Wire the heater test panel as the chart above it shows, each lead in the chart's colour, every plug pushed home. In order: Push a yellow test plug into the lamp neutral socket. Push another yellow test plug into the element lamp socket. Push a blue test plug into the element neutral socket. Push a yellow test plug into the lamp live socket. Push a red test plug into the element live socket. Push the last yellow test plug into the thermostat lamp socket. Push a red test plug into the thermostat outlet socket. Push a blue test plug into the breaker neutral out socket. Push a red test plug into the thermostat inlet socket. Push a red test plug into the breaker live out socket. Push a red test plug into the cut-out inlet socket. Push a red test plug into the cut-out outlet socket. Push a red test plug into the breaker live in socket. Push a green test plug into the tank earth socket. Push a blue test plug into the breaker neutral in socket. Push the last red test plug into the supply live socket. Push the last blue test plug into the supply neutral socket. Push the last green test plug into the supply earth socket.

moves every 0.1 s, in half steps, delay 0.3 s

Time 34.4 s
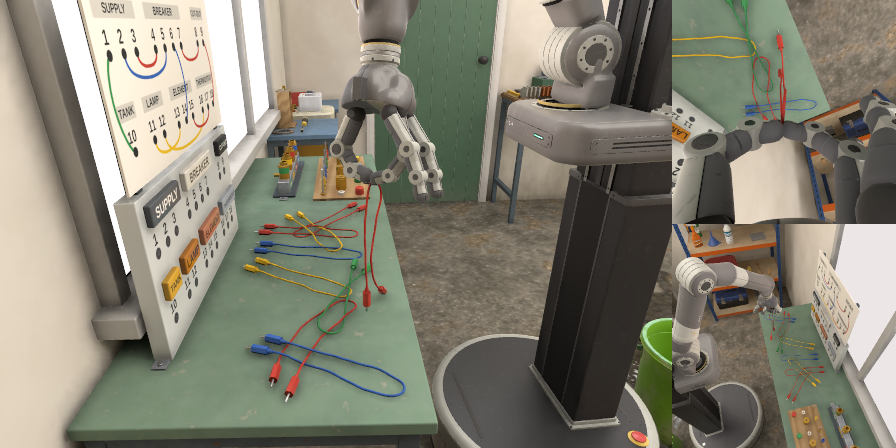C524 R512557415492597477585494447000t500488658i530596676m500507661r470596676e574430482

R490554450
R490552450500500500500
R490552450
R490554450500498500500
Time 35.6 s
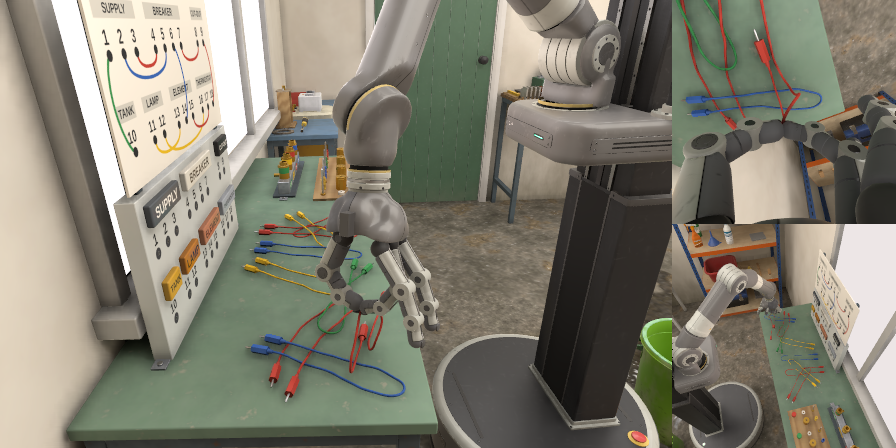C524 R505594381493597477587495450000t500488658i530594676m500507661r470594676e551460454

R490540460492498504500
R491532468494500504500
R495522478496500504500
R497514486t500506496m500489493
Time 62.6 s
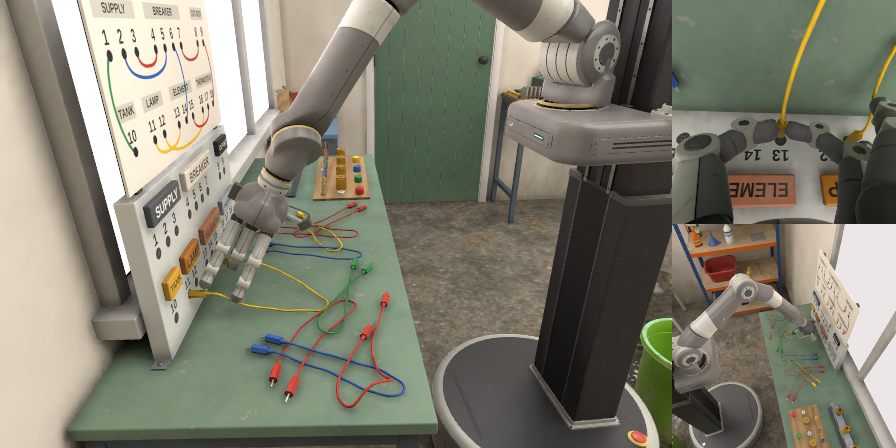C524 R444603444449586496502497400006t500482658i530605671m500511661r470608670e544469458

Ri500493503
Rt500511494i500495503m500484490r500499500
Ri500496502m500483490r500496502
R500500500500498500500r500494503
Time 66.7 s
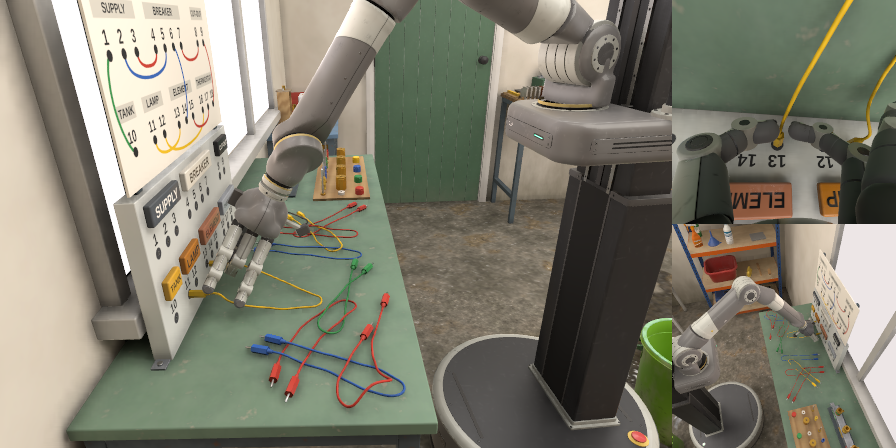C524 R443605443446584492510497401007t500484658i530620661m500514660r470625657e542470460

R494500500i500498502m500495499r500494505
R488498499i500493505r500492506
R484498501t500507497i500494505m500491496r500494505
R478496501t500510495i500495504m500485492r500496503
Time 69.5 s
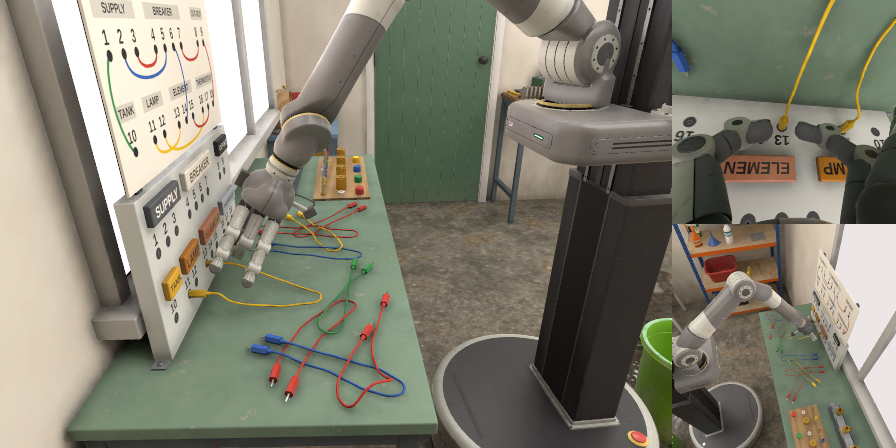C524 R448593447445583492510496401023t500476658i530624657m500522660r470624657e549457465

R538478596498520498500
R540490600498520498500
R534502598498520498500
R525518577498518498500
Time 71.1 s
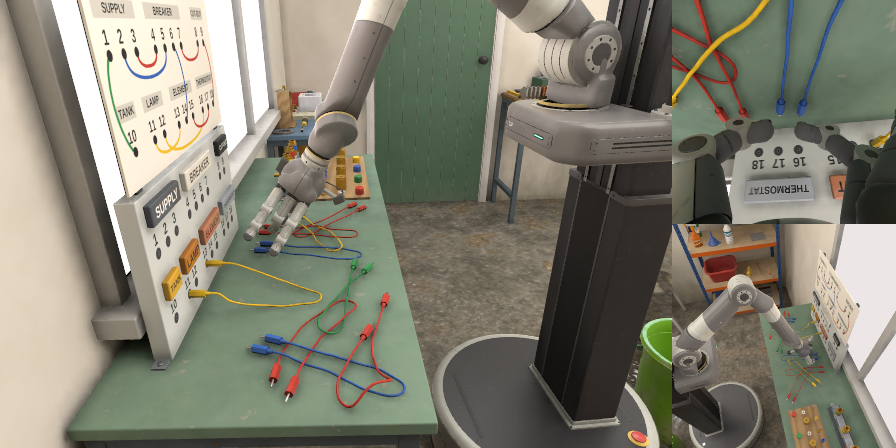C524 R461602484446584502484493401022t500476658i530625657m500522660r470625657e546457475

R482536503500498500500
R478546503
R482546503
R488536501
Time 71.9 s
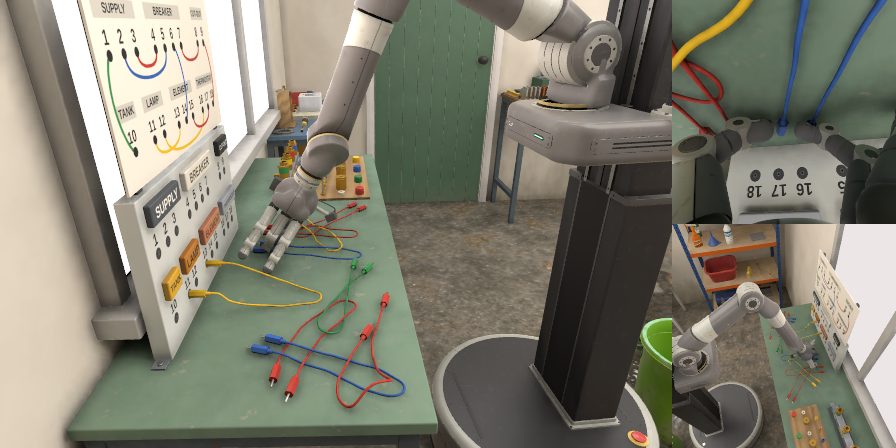C524 R456614485446584502485493401021t500477657i530625656m500521660r470625657e539468476

Rt500503501m500495500
Rt500503501m500495500
R500506498t500503501m500495500
Rt500503501m500495500
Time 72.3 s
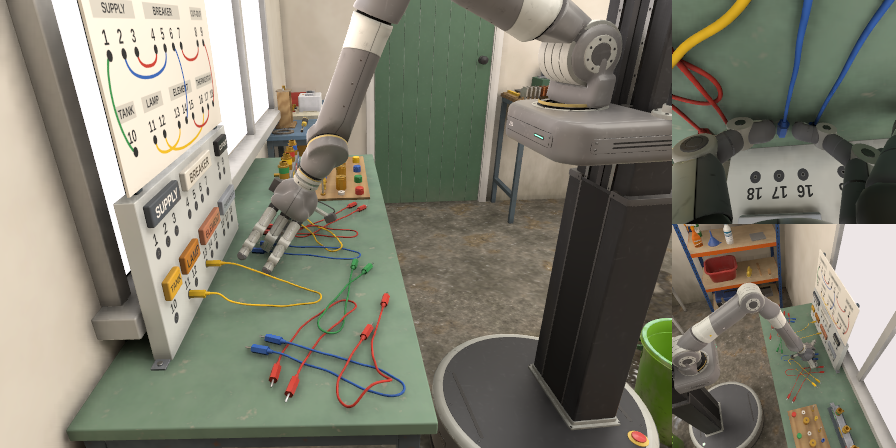C524 R456614485446584502485493401015t500479657i530626656m500518660r470625657e538468476

Rt500503501m500495500
Rt500504501m500495500
Rt500499500m500499499
Rt500506496i500495504m500488492r500497503
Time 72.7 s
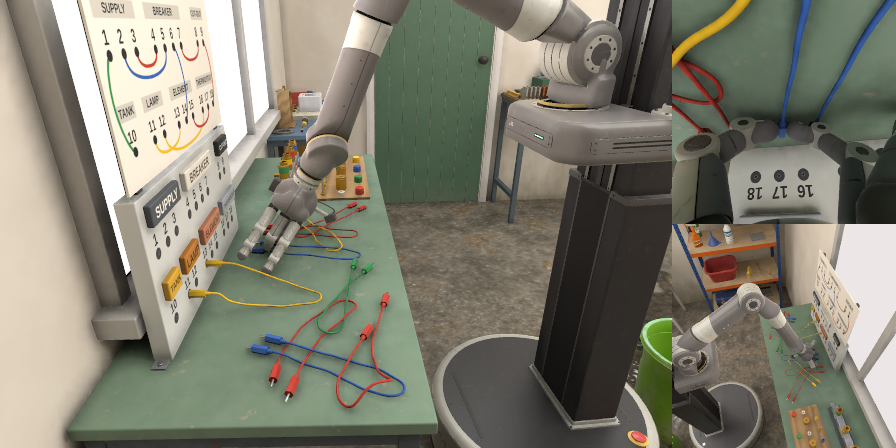C524 R456614485446584502485493401007t500482658i530626656m500512661r470625657e538468476

Rt500513492i500493506m500478484r500493506
Rt500518488i500493506m500471478r500493506
Ri500493506r500492506
Rt500519488i500493506m500470478r500492506
Ri500493506r500492506
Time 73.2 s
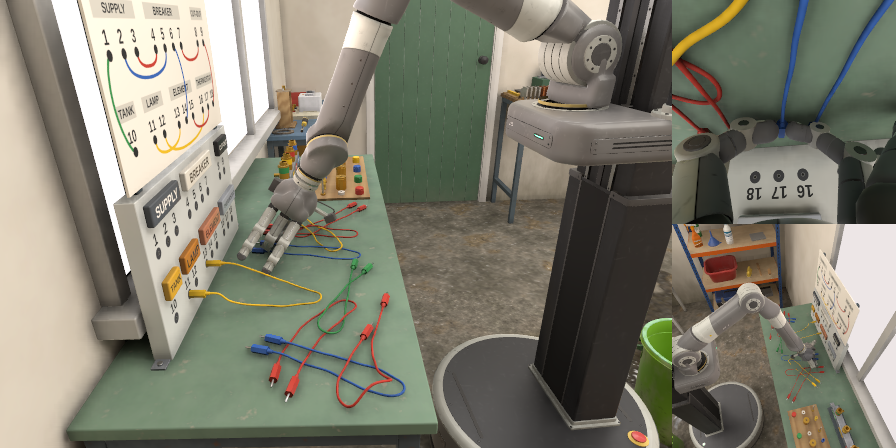C524 R456614485446584502485493401006t500482657i530624657m500512660r470621661e538468476

Ri500492506r500492505
Rr500492505
Ri500492506r500492505
R500502502r500492505
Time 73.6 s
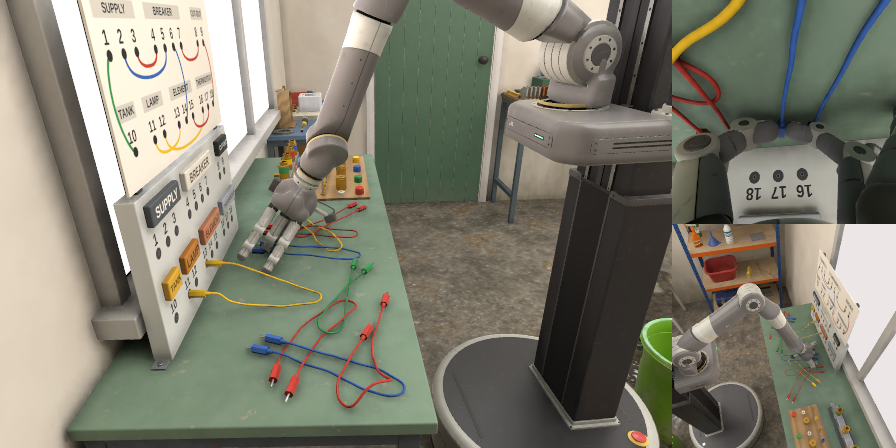C524 R456614484446584501486492401006t500482658i530623658m500512661r470612668e538468477

R500496502
R502484504502502500500
R506472506502504500500i500492506r500499500
R510464510502512500500t500518489i500492505m500472479
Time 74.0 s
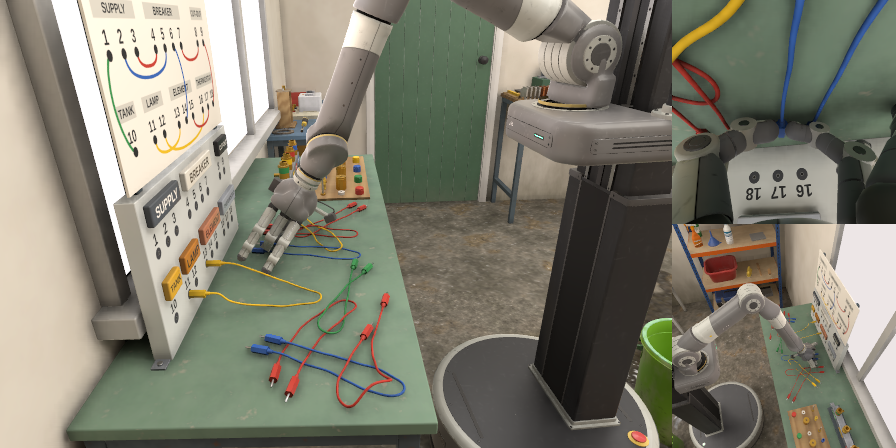C524 R456614484447585501486492401006t500482658i530621659m500511661r470602673e539468477

R515462517502520500500t500515491i500492505m500476484r500497501
R523462523502528500500t500512493i500492505m500481488r500494503
R529462531502536500500i500492505m500480487r500495502
R536468542500546500500t500514492i500492504m500478485
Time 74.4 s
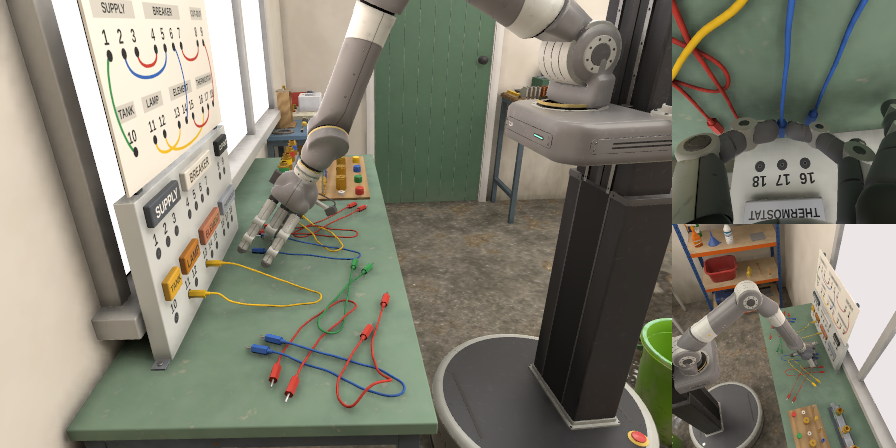C524 R457607486447584505479492403006t500482658i530612666m500511661r470599674e543462473

R544474548500554500500t500516490i500493504m500475482
R548480552502558498500t500518489i500494503m500472480
R550484552502562498500t500519487i500496503m500470477
R552490548502564500500i500495503
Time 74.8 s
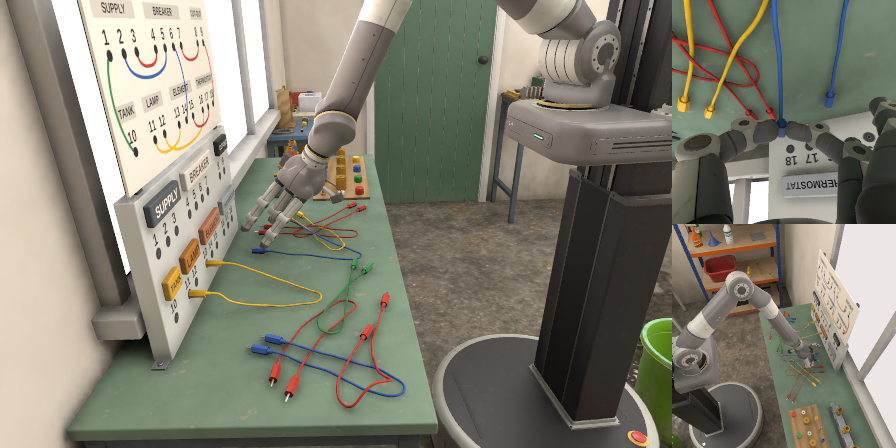C524 R464600495450584520451492413006t500482658i530602672m500511661r470594677e550458459

R556496543502564500500e526550409
R559502533502562500500e524560413
R561508523502562498500
R565516515502564498500
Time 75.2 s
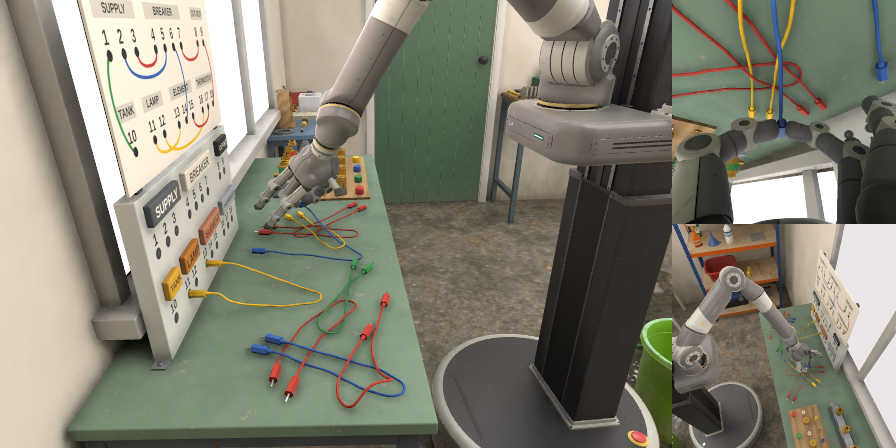C524 R476597506465585540417492445006t500482658i530597675m500511661r470594677e556465442

R568522509502564498500
R568526503500562500500
R568530501500558500500
R562536501500552498500
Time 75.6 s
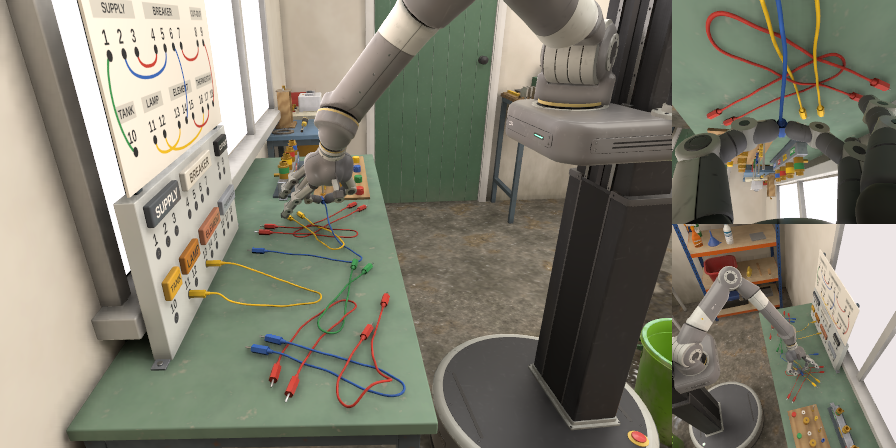C524 R491599510488585552401492489006t500482658i530595676m500511661r470594677e559478427

R552538500500546498500
R542536500500536498500
R532530499500526498500
R520526501500518498500
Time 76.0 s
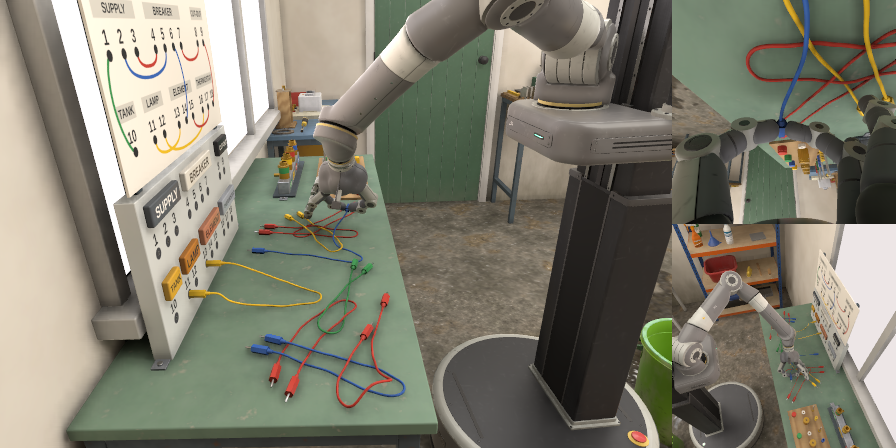C524 R505606510510585552405492531006t500482658i530595676m500511661r470594677e559488423

R514526501498510498500t500521487m500468477
R508524502
R504520504t500520487i500494503m500469477r500501499
R502518506498502490500t500514491i500498501m500478483r500508496
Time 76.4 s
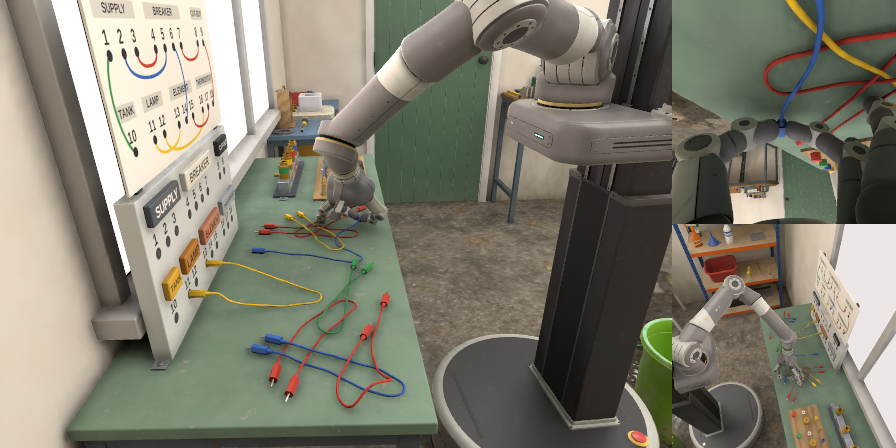C524 R511611509518585550412490547006t500482658i530602672m500511661r470594677e558493423

Rt500503496i500509494m500495493r500517491
Rt500495499i500514491m500509498r500526483
R500510504497502488500t500493500i500514491m500511499r500522485
R500506502t500492501i500513490m500512501
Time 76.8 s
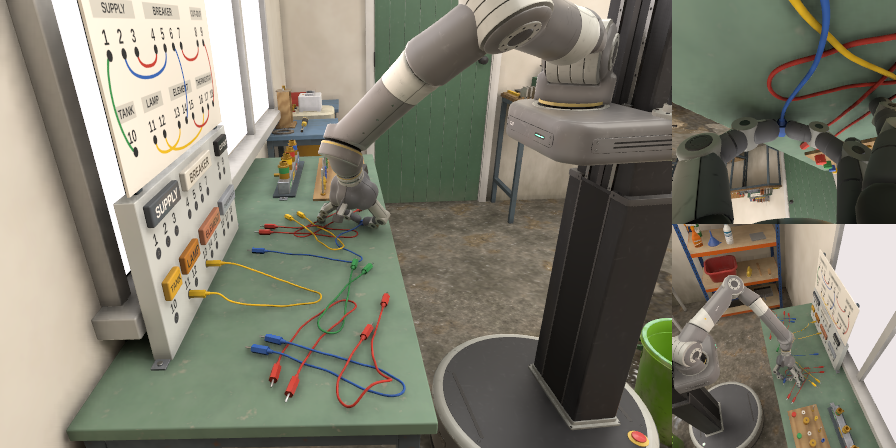C524 R512613509515585551413487547005t500483659i530606670m500511662r470598675e559493422

Rt500495501i500509492m500506501r500507495
Rt500496501i500506494m500501500r500503497
Ri500501499
Rt500497501i500501499
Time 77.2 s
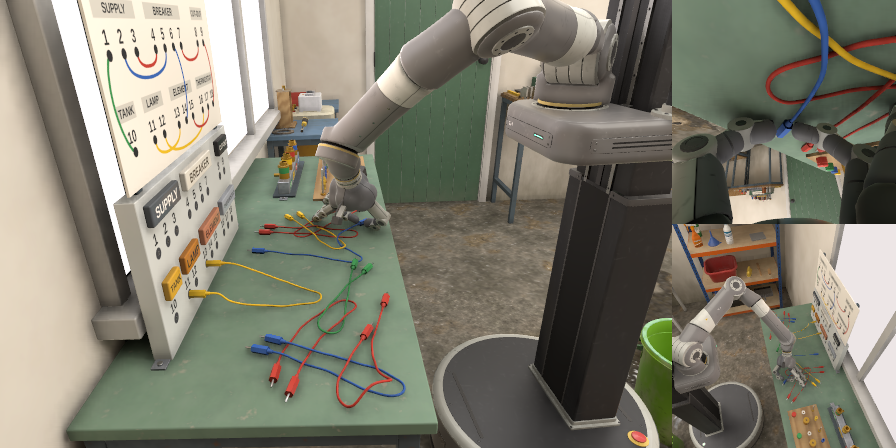C524 R512614510519585550413491549021t500478657i530624658m500522660r470622659e556494424

hold
Ri500502498
Rt500498502
hold
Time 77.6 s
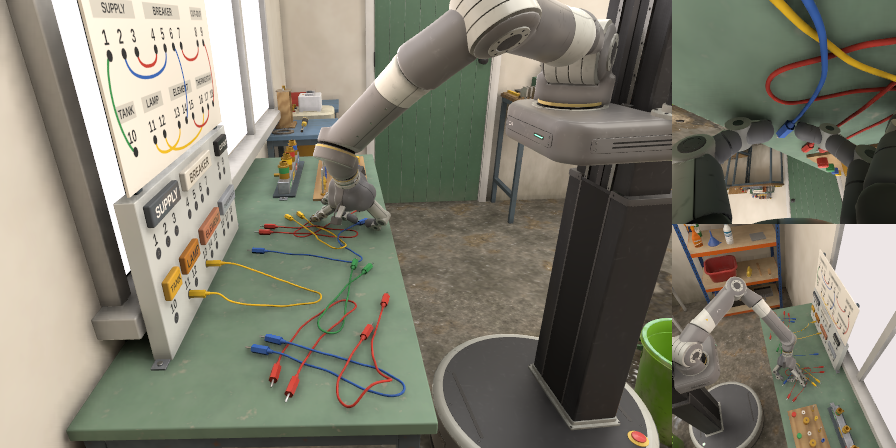C524 R512614510520585549413492549023t500476657i530625656m500522660r470624657e556494424

R500498500i500500499
R500490500
R500476500e510488494
R498462498500496500500t500501500i500502498
R490454494500488500500t500502499i500503497
R483452487500480500500i500503497
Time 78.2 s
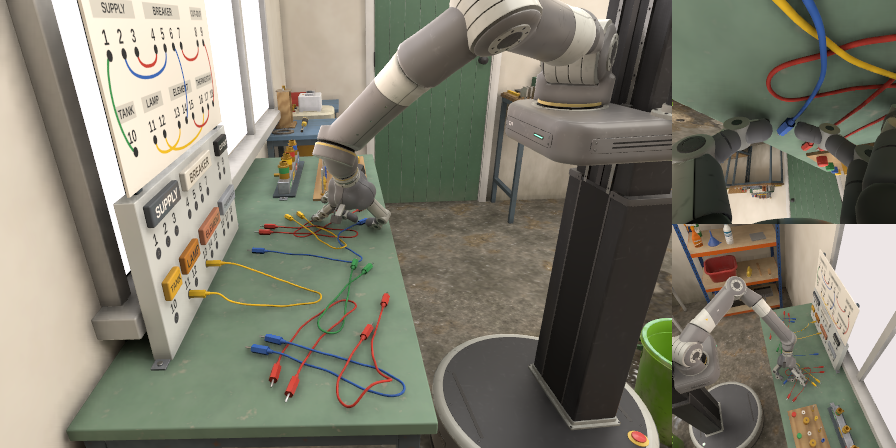C524 R512611510520585549413493549024t500475659i530621660m500522660r470624657e557493423

R473456481500468500500i500503497
R463464472502456500500i500503497
R457472468502448500500i500503497
R452476464500444500500i500503497
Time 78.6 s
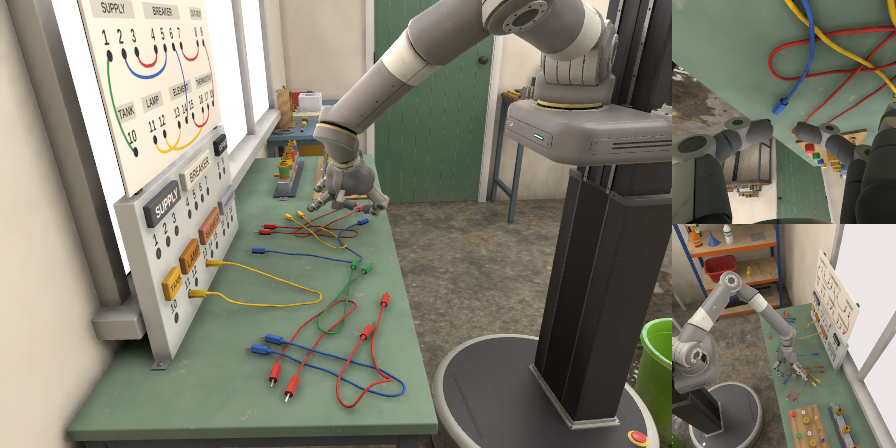C524 R508601507512585551406493534022t500476658i530620662m500522660r470625657e562484422

R452476464500442500500i500503497
R452478464502442500500i500503497
R452478464502442500500
R451478466500440500500
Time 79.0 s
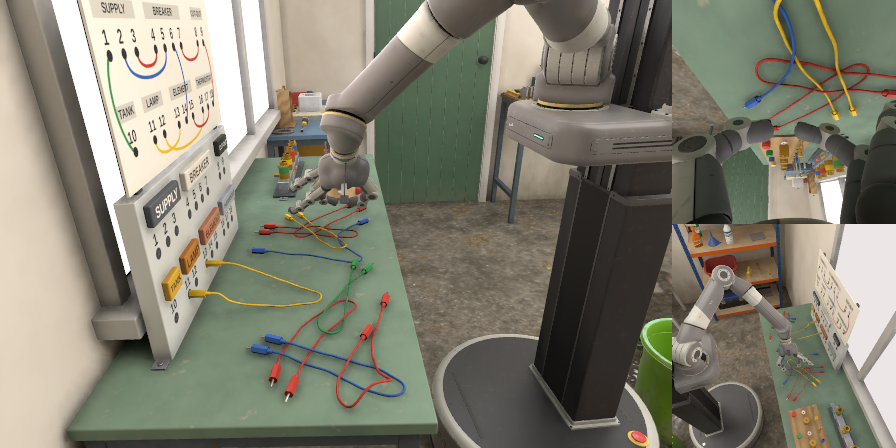C524 R497595500490585552401493493022t500476658i530617663m500522660r470625656e568474422

R449478468498440502500
R449478468498442502500i500506495
R451478466500442500500
R451478466500442500500
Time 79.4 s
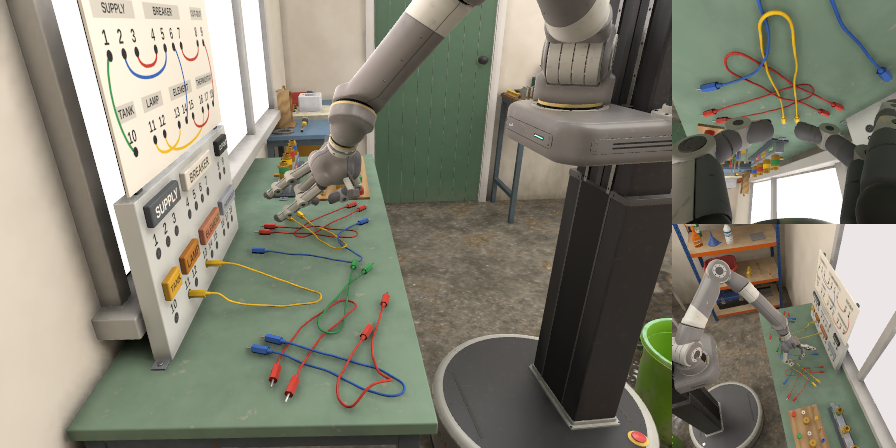C524 R485591492468584543414493449022t500476658i530616665m500522660r470625656e569462430

R453480470498444500500i500505496
R453480472498446500500i500505496
R455482472498450500500i500505496
R457488474498452500500i500504496
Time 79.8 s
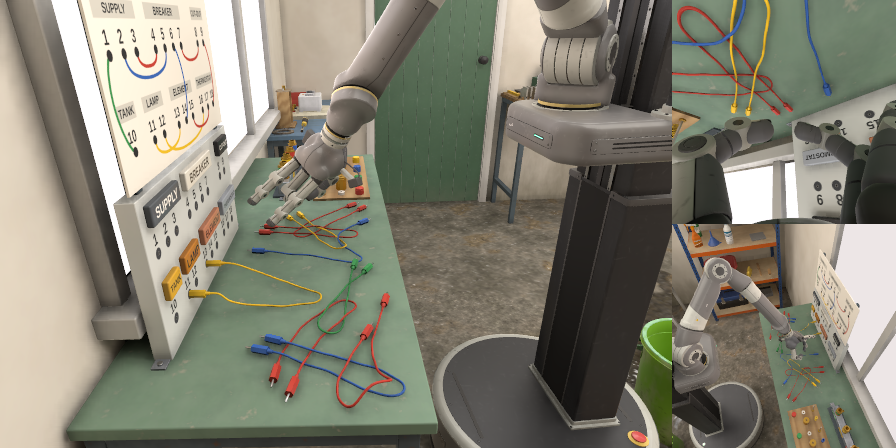C524 R474586484453585525444494417022t500476658i530619662m500522660r470625656e565450447

R461500478498458500500
R465516484498468502500
R474538489498478500500
R480556493498488500500
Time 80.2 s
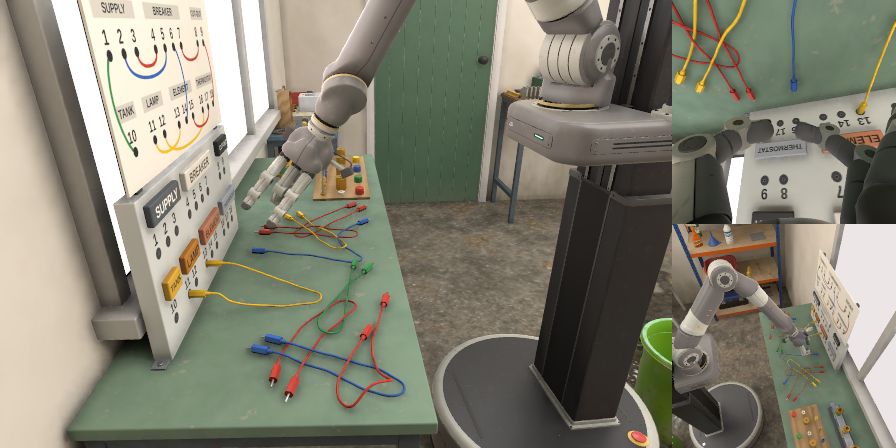C524 R464583478447584507478494403022t500476658i530623658m500522660r470625656e559445467

R486564499498496500500
R490562500
R494548500
R496532500
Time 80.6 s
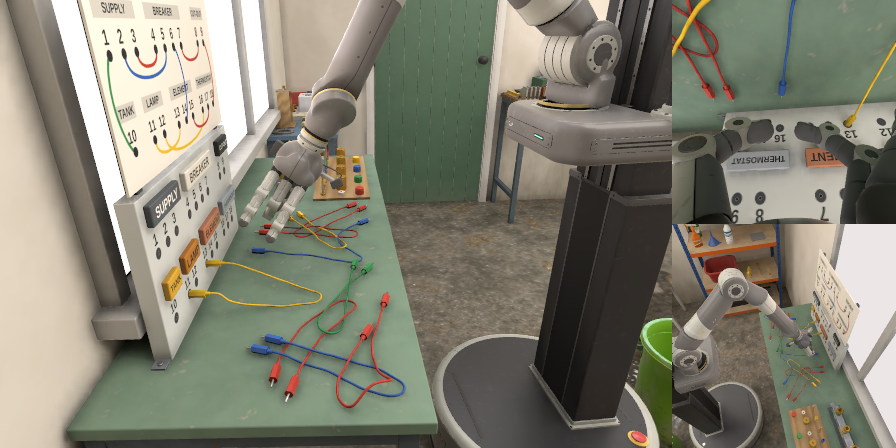C524 R459594476446584501489494401022t500476658i530624657m500522660r470625656e550452473

R498518502
hold
R500502500
hold
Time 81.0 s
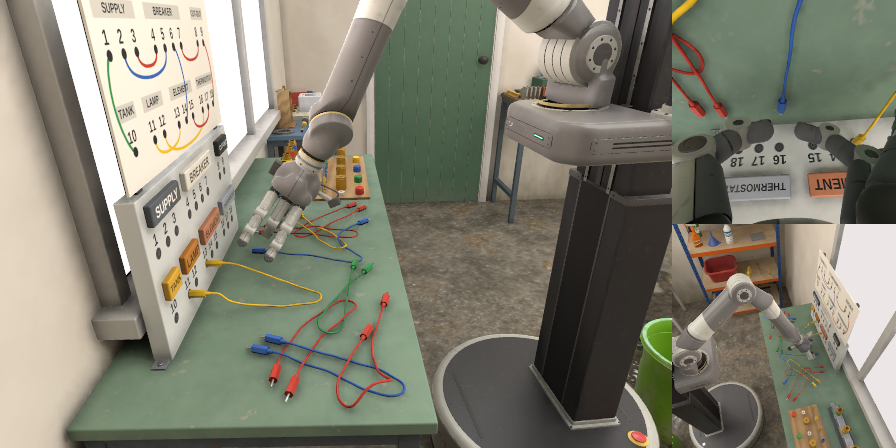C524 R458602476446584500489493401022t500476658i530624657m500522660r470625656e546458472

hold
R490516500
R480536499
R478548499
R482548499
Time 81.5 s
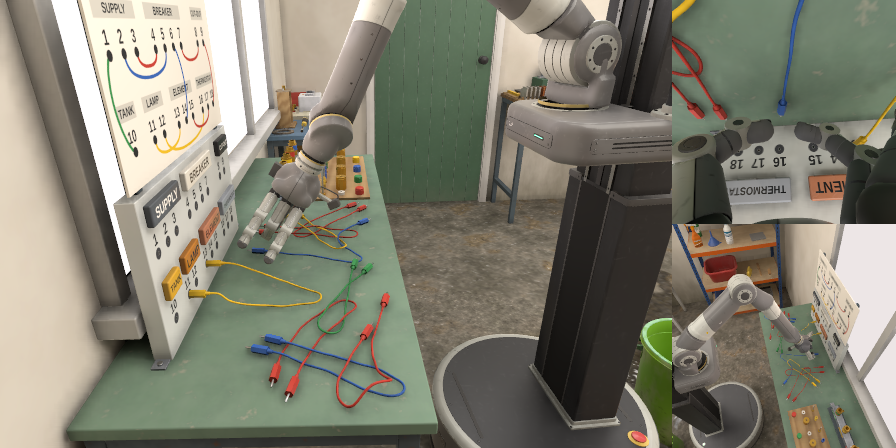C524 R458603476446584500489493401022t500476658i530624657m500522660r470625656e544460472

R486536501
R490522502
R496510502r500499501
Rt500503501m500496500
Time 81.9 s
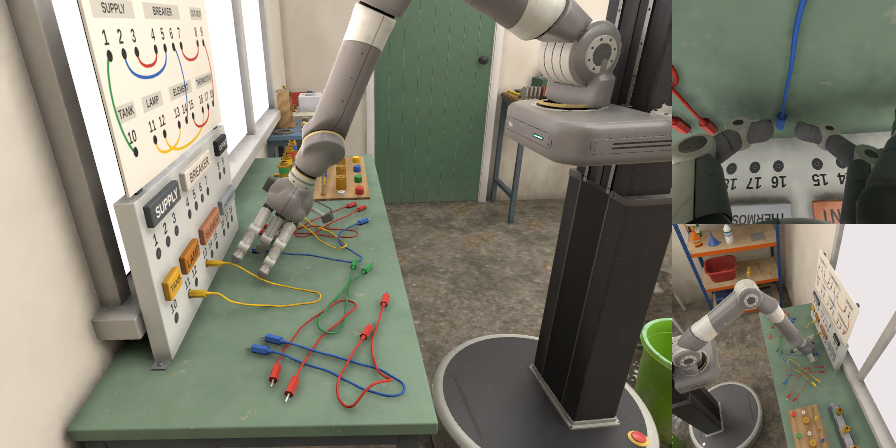C524 R454613476447585500489493401022t500476658i530624657m500522660r470625656e539469472

Rt500504501m500495500
R500506500m500495500
Rt500503501m500495500
Rt500503500m500495500
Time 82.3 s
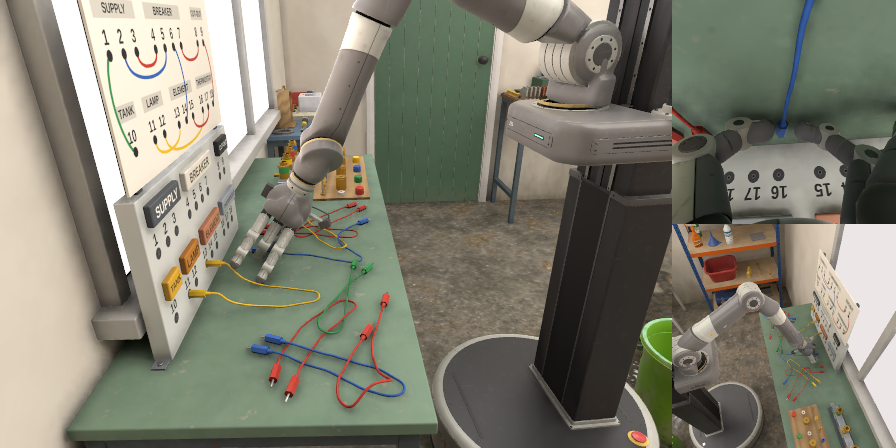C524 R453614476446584500489493401019t500478657i530625656m500520660r470626655e538470473

Rm500495500
Rt500503500m500495500
Rt500503501m500495500
Rt500502499m500495497r500498502
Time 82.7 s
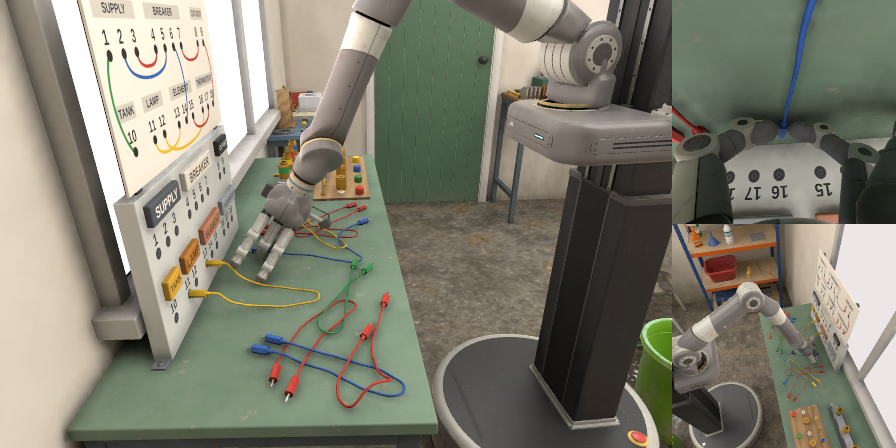C524 R453614476446584500489493401009t500481657i530625656m500514660r470626655e538470473

Rt500510495i500495505m500483490r500496504
Rt500517490i500493506m500473481r500493506
Rt500519488m500469477
Ri500493506r500493506
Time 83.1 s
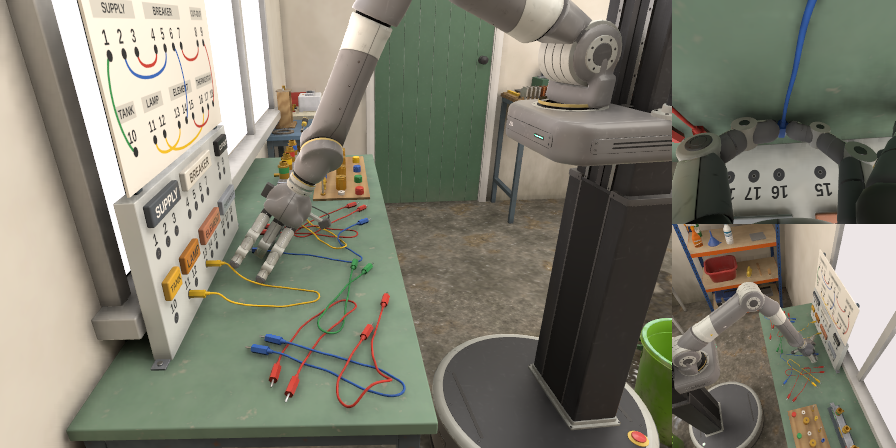C524 R453614476446584500489493401006t500482658i530625656m500512661r470626655e538470473

Rt500520487i500492506r500492506
Rm500469477
Rt500521487i500492506r500492506
Ri500492506r500492506
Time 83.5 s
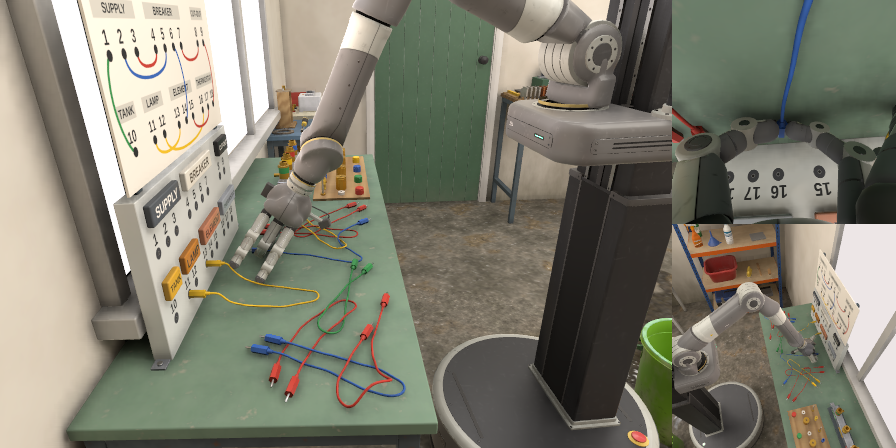C524 R453614476446584499489492401006t500482658i530623659m500512661r470622659e538470473

hold
R500502504t500521486m500468476r500492506
R500496504
R504480504i500492506r500492505
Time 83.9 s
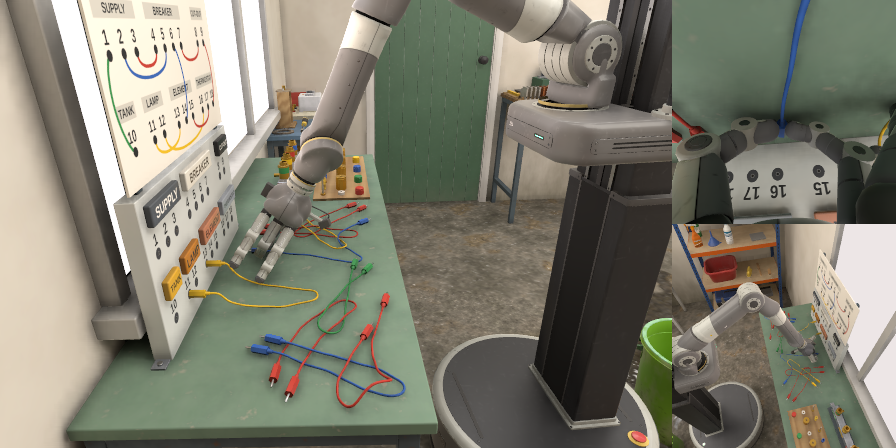C524 R452614475446584498489491401006t500483659i530621660m500512661r470618662e538469474

R508462504i500492506r500492505
R514444501t500520487i500492505m500470478r500492505
R520430499t500517489i500492505m500474482r500492505
R524426501t500514492i500492505m500479487r500492505
